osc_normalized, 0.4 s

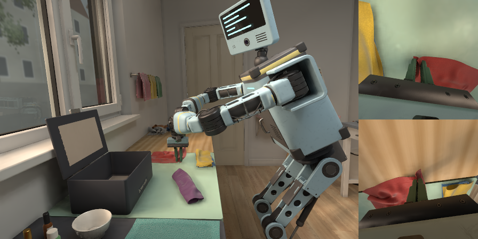R 544 -171 42, -1 13 -99, -100 -9 0, 2. L 551 26 14, 0 0 -100, 100 -4 0, 13. Base. Camera 396 1146 389, 12 -98 -14, -99 -12 -5

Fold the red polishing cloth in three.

[0.000, 0.000, 0.000, 0.000, 0.000, 0.000, 1.00, -0.001, -0.005, 0.000, -0.004, -0.001, 0.012, 0.83, 0.000, 0.000, 0.000]
